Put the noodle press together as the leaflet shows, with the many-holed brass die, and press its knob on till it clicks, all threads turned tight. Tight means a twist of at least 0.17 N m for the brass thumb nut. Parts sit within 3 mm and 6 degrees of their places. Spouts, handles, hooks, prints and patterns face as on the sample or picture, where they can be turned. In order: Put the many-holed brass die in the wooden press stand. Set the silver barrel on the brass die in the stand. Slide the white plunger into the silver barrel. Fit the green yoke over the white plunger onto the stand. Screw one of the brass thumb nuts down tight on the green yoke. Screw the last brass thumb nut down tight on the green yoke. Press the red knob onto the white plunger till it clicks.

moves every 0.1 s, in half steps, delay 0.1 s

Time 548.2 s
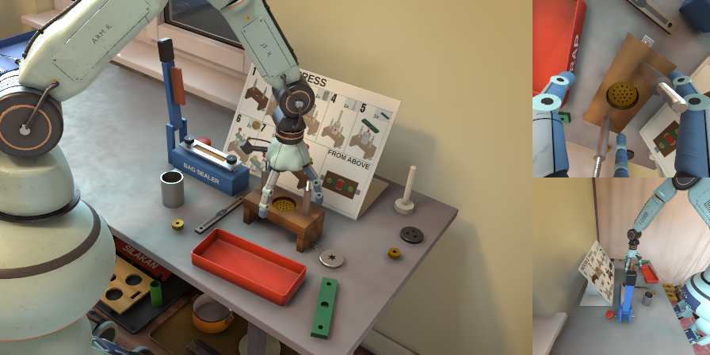C535 R517683499500600500561500580130t500427647i563536647m437536647e465552486

R500480500t500506499i491495499m509495499
R500474500t500505500i491495500m509495500
R502468500t500505500i490494500m510494500
R500466500t500507500i489494500m511494500
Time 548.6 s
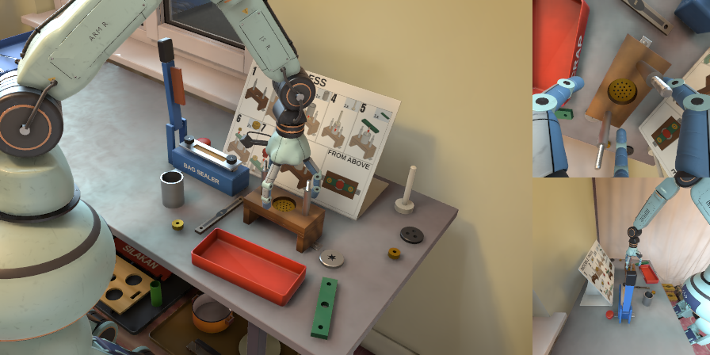C535 R517678499500600500561500580108t500436646i553530647m447531647e462549485

R500466500t500508500i490494500m510494500
R500466500t500508500i490494500m510494500
R500466502t500508500i491495500m509495500
R500464502t500508500i496497500m504497500
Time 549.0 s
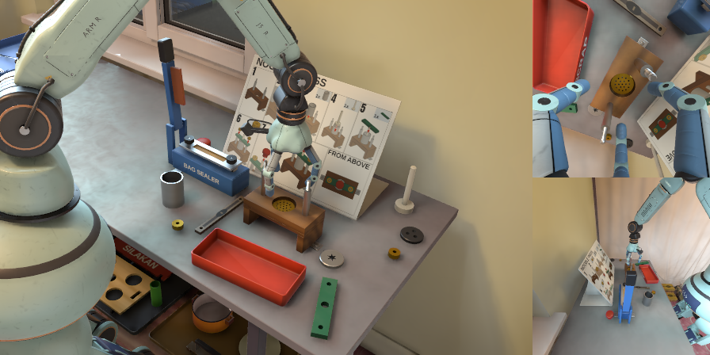C535 R517670498500600500561500579084t500445646i540523647m459524647e458545483

R500468500t500509500i496498500m504498500
R500474500i499500500m501500500
R500480500t500508499i488493497m513493497
R500484502t500504500i499499500m501499500
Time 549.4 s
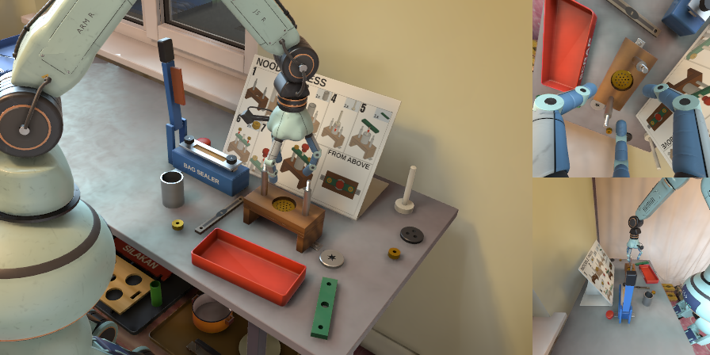C535 R517664499500600500561500580071t500454646i536521647m464521647e455542482

R496486504t500507499i492495498m508495498
R491488509t500502501i505503501m495503501
R485488511i504502501m496502501
R479484515
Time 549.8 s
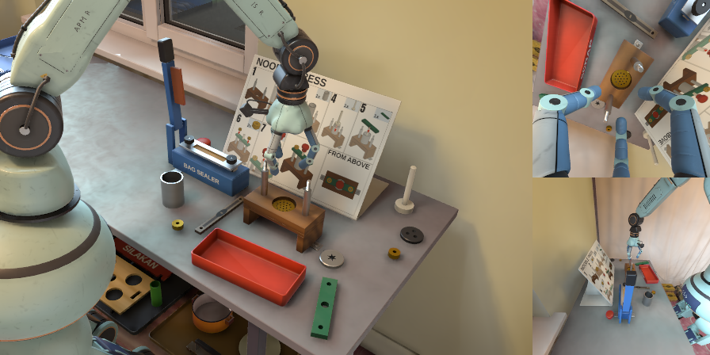C535 R515661500500600500561500580060t500460646i532518646m468518646e453541483

R473482520500498500500t500499500
R468482524
R462480525
R460480525
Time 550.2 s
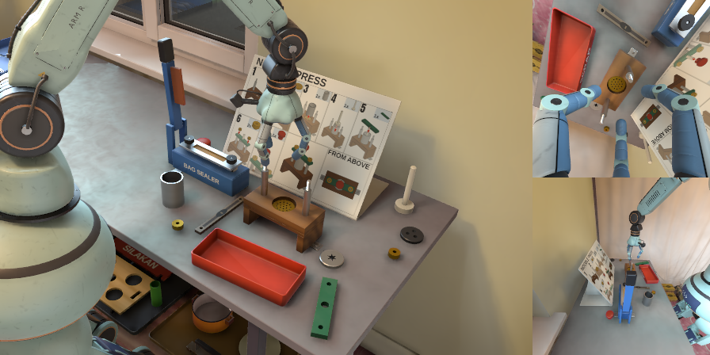C535 R509657504500600499560500580066t500459647i535520647m465520647e446537483

R459482523
R465484520500498500500
R467486518
R475488516
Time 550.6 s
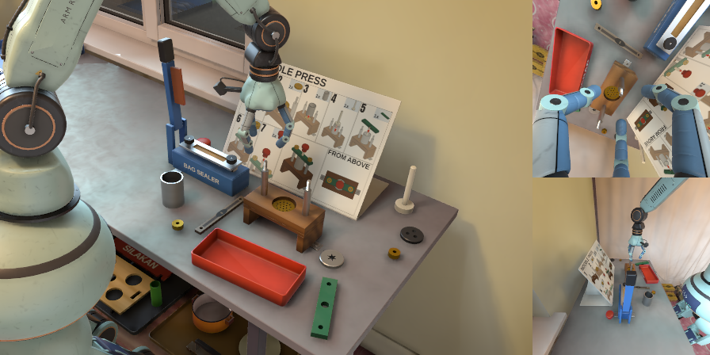C535 R501653509501600499559500581066t500459647i535520647m465520647e440533483

R481492511
R487494509
R492496505500498500500
hold
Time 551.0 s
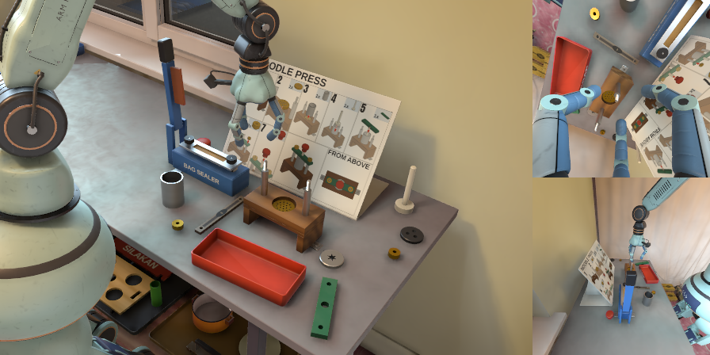C535 R497651512500600499559500581066t500459647i535520647m465520647e437532483

hold
R500500500
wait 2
B498496500
B495490500
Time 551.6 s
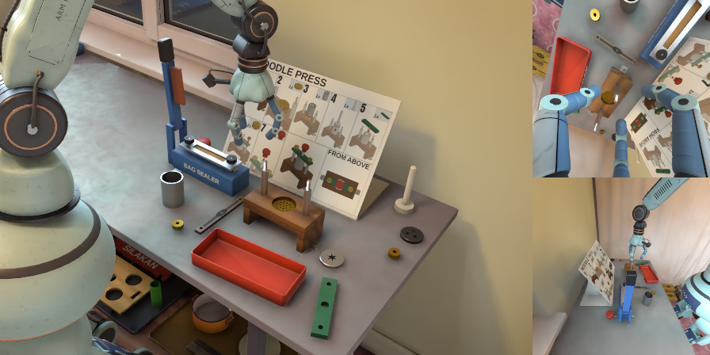C535 R497651512500600499559500581066t500459647i535520647m465520647e438532483

B492482500
B490476500
B488471500
B486469501
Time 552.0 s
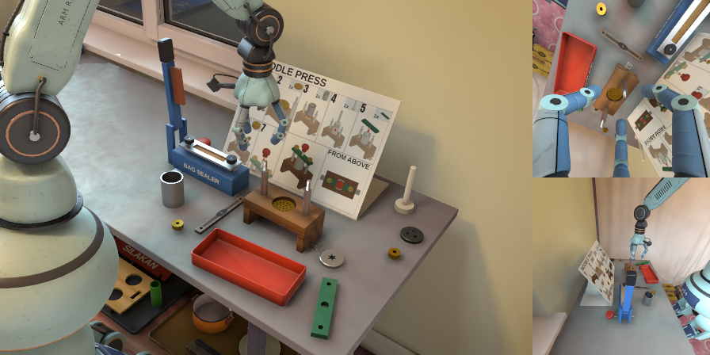C535 R501651503500600499559500581066t500459647i535520647m465520647e443532474

B485467501
B486468500
B487471500
B489475500
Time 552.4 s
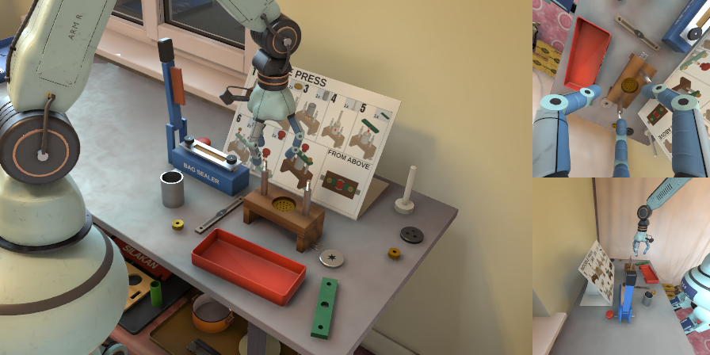C535 R508651490500600499558500581066t500459647i535520647m465520647e450532460

B492481500
B494488500
B497495500
R498500502500500500500
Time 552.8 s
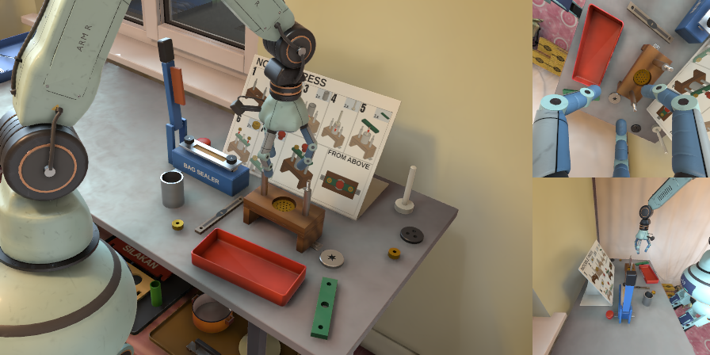C535 R512651482500600500558500581066t500459647i535520647m465520647e453532454

hold
R500500502
hold
hold
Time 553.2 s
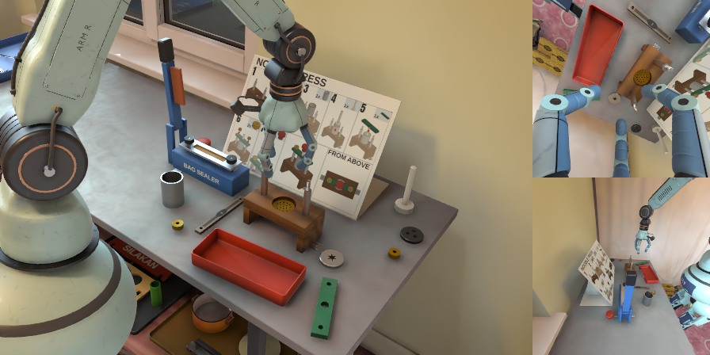C535 R512651483500600500558500581066t500459647i535520647m465520647e453532455

R488504507
R475510516500498500500
R454518529
R437524542500498500500
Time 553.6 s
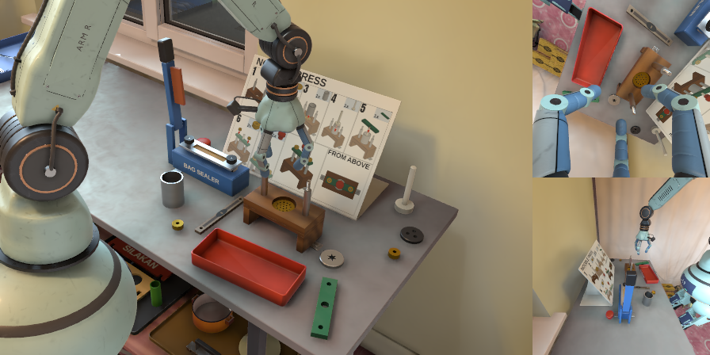C535 R508653485500600499558500582066t500459647i535520647m465520647e451532456

R421528549
R417530552500496500500
R417532552
R417532552502498502500
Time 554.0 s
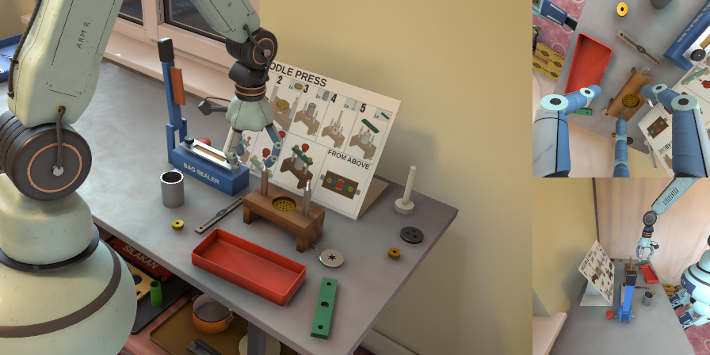C535 R491659496501600499556500583066t500459647i535520647m465520647e447532460

R417532552502496502500
R415532552
R415534552502498502500
R417534552502496502500
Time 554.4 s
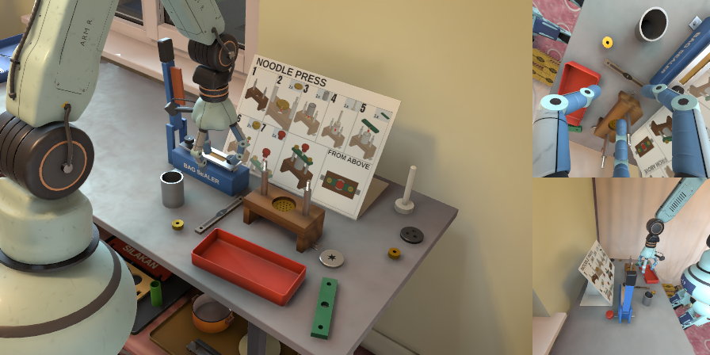C535 R473666507501600499554500584066t500459647i535520647m465520647e443534468

R417536552
R421538549
R435540542500498502500
R450544533
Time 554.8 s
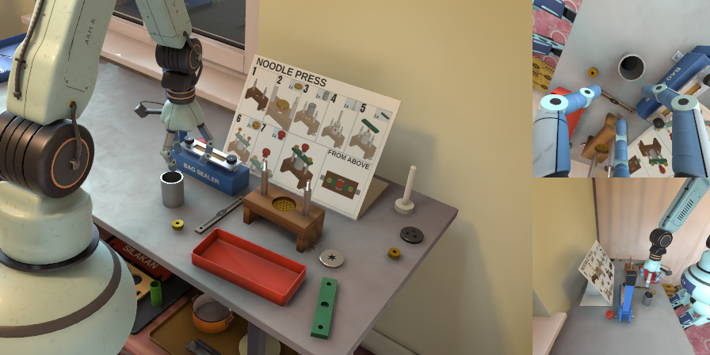C535 R455674518500600500553500585066t500459647i535520647m465520647e440538478

R473538518502498500500
R492530505
R500516500
R500506500
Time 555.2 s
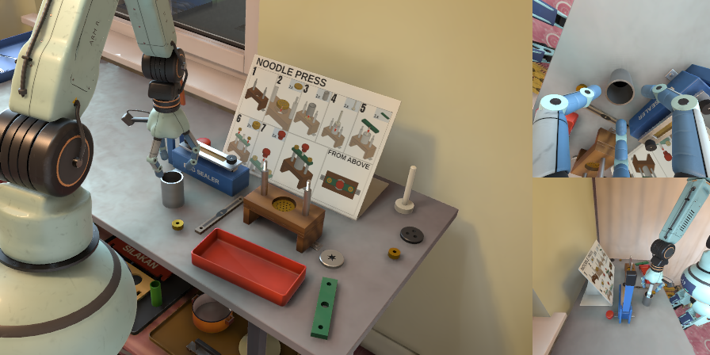C535 R450682522501600500552500585066t500459647i535520647m465520647e440542484

hold
hold
R500510496
R500520494500500502500
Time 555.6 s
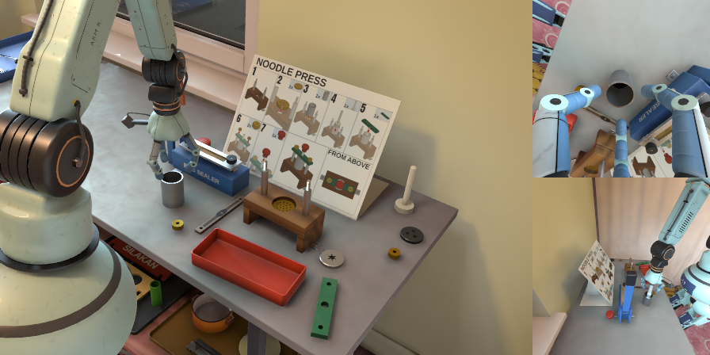C535 R450682522500600500552500586066t500459647i535520647m465520647e440543485

R500532494
R500538498t500505500i495498500m505497500
R500536500
R500526500t500505500i495497500
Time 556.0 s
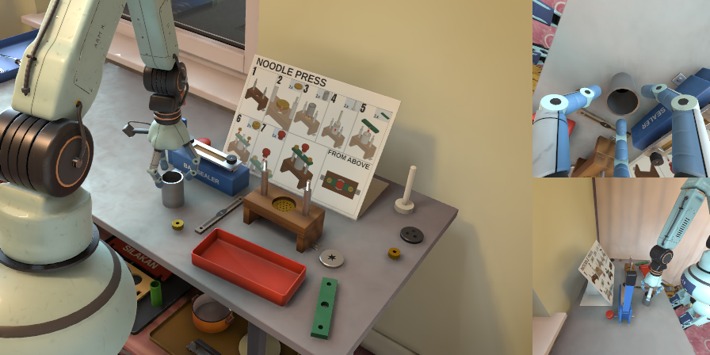C535 R450690521500600500552500586062t500461647i534519647m467519647e442548489

R500514500t500505500i495497500m505497500
Rt500505500i495497500m505497500
Rt500505500i499499500
Rt500505500m500501500
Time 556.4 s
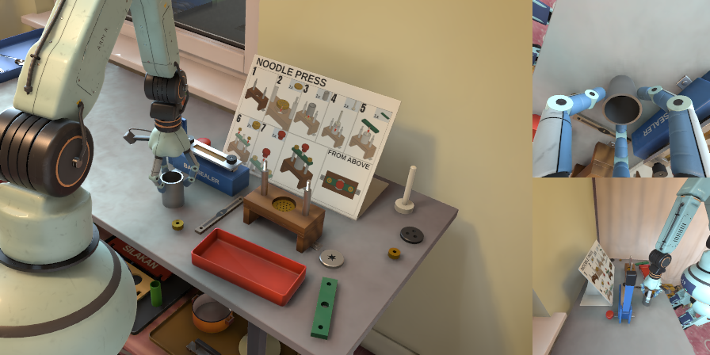C535 R450692521500600500552500586051t500467647i530517647m471516647e443549491

Rt500504499i493496498m507497498
Rt500512496i481490493m518490493
R500498500t500519492i472484487m527484487
R502486500t500521491i471484485m529483485
R504472496m529484485
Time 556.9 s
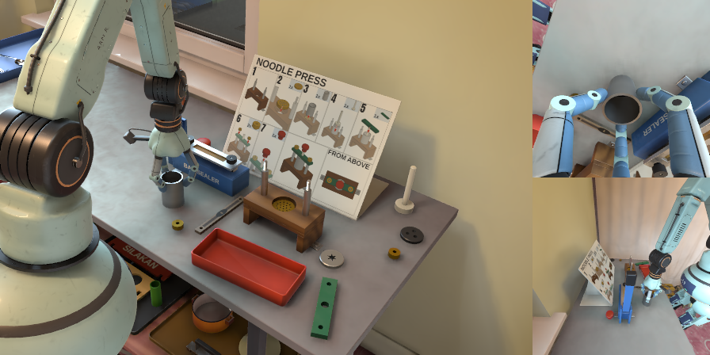C535 R450692521500600500552500586047t500470646i528516647m471515647e443548490

R519462481500502500500
R538452461i472485486m529485485
R557452446500504500500
R570456437
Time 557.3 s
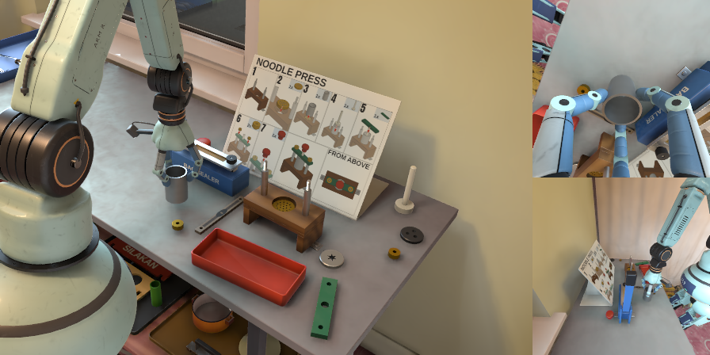C535 R456683515499600500553500585047t500470646i528516646m471515647e444541480

R576458437498504500500
R578460439498504498500
R582460442500504498500
R587458446500504500500
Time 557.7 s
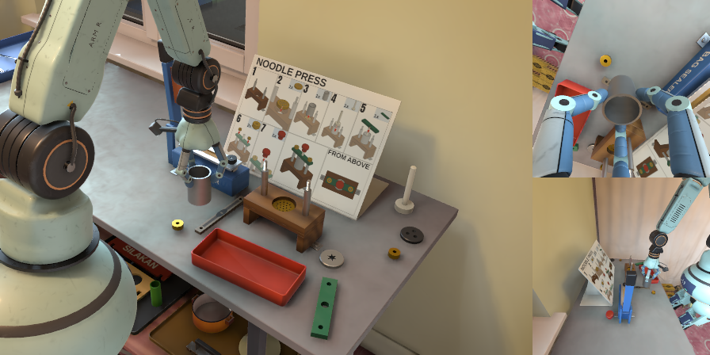C535 R473675502500600500555500583047t500470646i528516646m471515647e448535468

R589458452498504500500
R592458460498504498500m530486485
R594460472500506498500
R599462485
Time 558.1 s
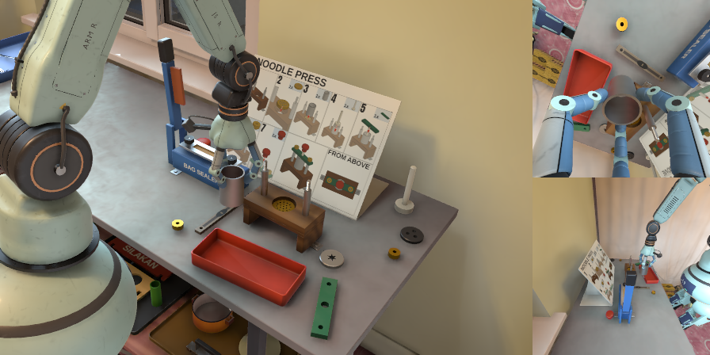C535 R492666492499600501558500581047t500470646i528516646m472516647e452534460

R601468505498504500500
R596476522498504500500
R570492533500504498500
R544508535
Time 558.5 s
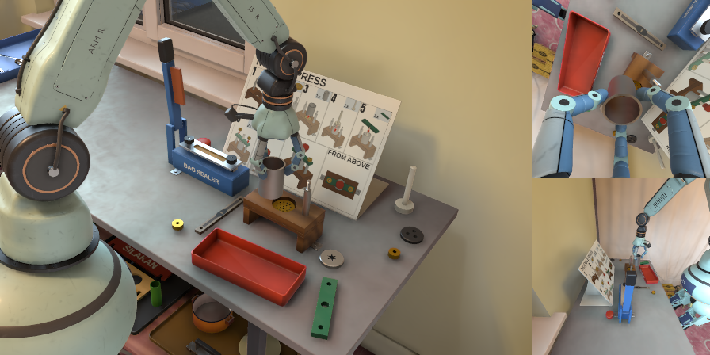C535 R513660494499600500561501580047t500470646i528516646m472516647e460539462

R522530525
R507544510
R500544500
R498534498
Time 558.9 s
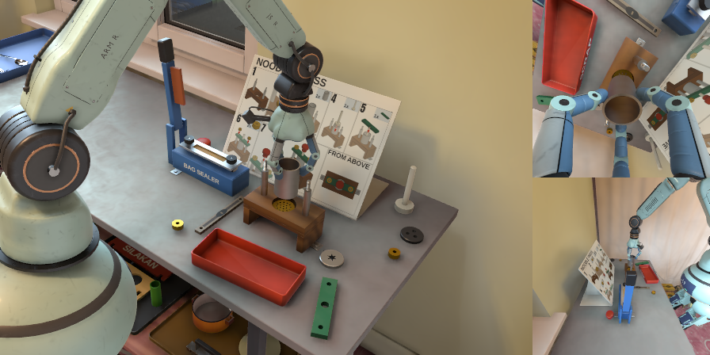C535 R517667498499600500561500579047t500470646i528516646m472516647e466544466

R498516500
hold
R500498500
hold
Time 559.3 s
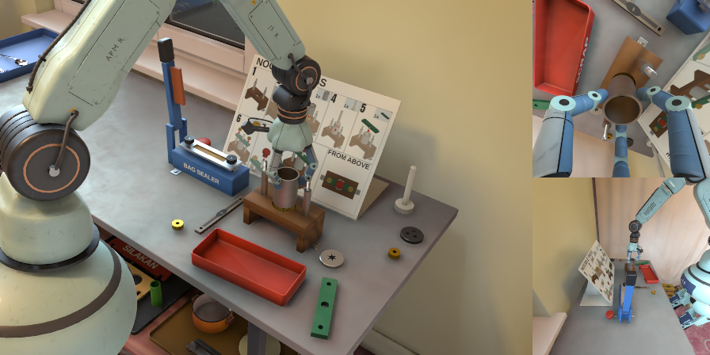C535 R517671498499600500561500579047t500470646i528516646m472516647e467545467

hold
R500506502
R498514504500500498500
R498516504
R498512502i471486486m530486485
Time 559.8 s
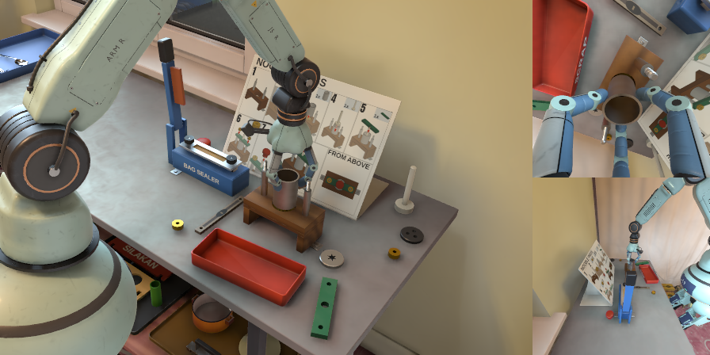C535 R517673498500600500561500579047t500470646i528516646m472516647e468546468

R500510500
R500510500
hold
hold
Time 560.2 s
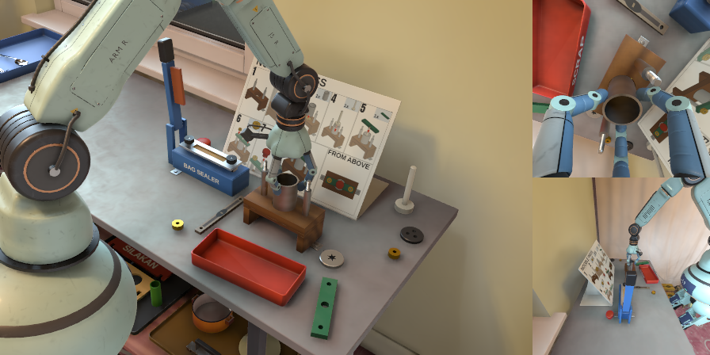C535 R517676499500600500561500579047t500470646i528516646m472516647e469548469

Rm530487486
hold
R500502500t500515495i478489491m523490491
Rt500505499i492496498m508496498
Rt500499500i501500500m499500500
Rt500497500i502501500m497501500
Rt500495500i504502500m496502500
Rt500493500i505503500m496503500
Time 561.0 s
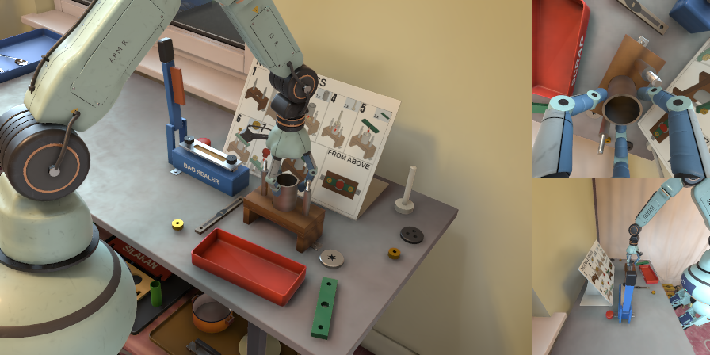C535 R517676499500600500561499579052t500468646i530518647m469517647e469548469

R500500500i504502500
Rt500497500i502501500m499501500
hold
hold
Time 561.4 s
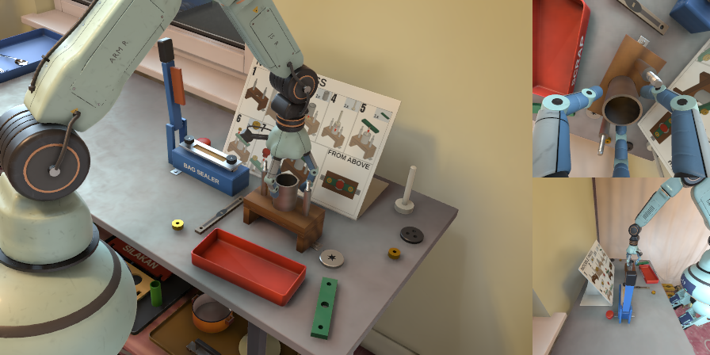C535 R517676499500600500561500579062t500462646i534520647m466519647e469548469

R500486500
R500470500
R500450500
R500438500
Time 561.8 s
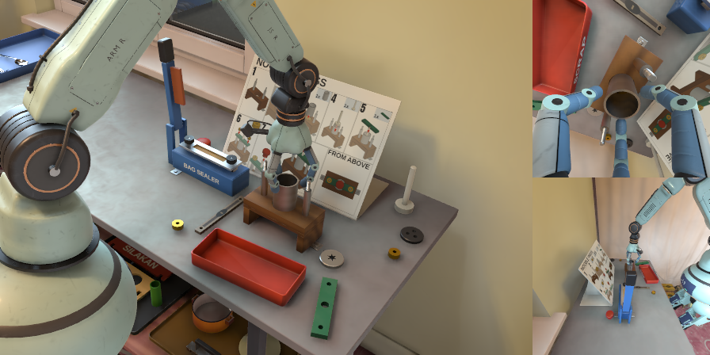C535 R517670499500600500561500579062t500462646i534520647m466519647e466545467

R504440500500502498500
R512452503502504496500t500505500i495497500m506497500
R537468510504506496500t500512500i490494500m511494500
R565478514504510494500i490494500m511494500
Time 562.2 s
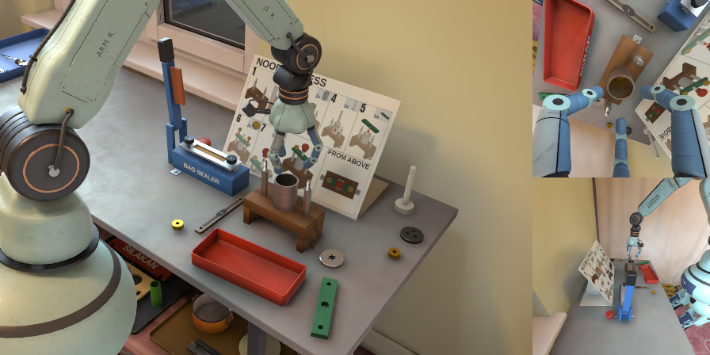C535 R520659500503600502563497578052t500466646i530518647m471517647e462541464

R587488516505512490500t500502500i498499499m502499499
R597492516507512487500t500506498i491495497m509495497
R601496513507514487500t500504500i496497500m503498500
R601498511509514487500t500507498i491495497m509495497
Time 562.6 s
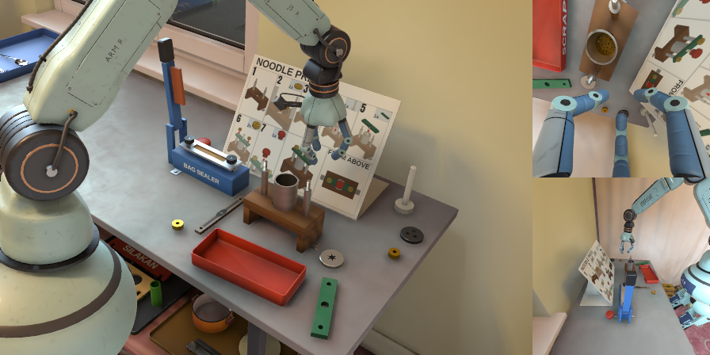C535 R541656503511599505570489571033t500475645i521513645m479512645e471547465

R601500511509514487500t500513495i484491493m517491492
R603502511509516485500t500502500i497498499m503498499
R603506511509516485500t500506498i493495497m508496497
R601508513511514485500t500493504i509505505m490506505
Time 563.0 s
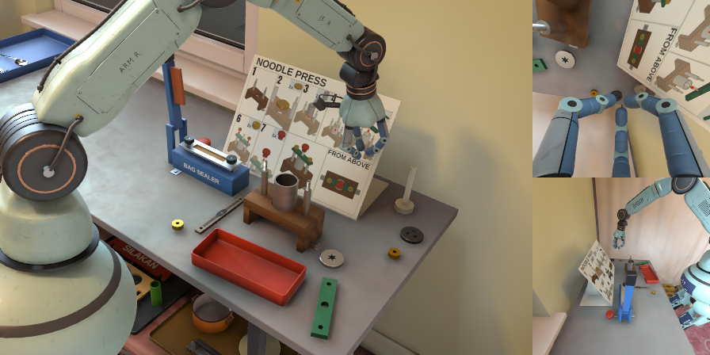C535 R563657505520597510576478561016t500482644i513507642m488507642e481557466

R603510519511514485500
R600512523511514487500m491505504
R594518534511512487500
R583524543509510489500
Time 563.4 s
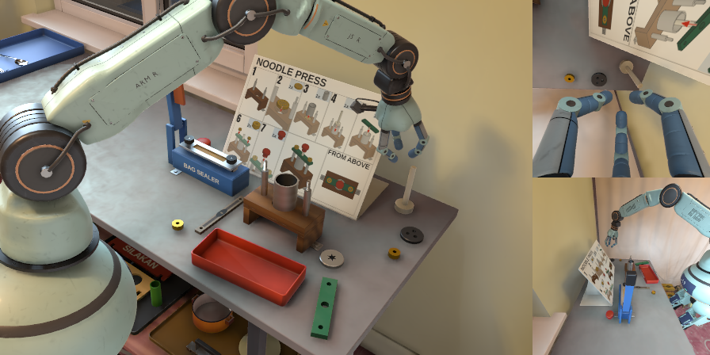C535 R585659511530594515579467551031t500476647i520511646m480512646e492573468

R557530546509510489500
R529532544507510491500
R510530527506506494500
R503528510
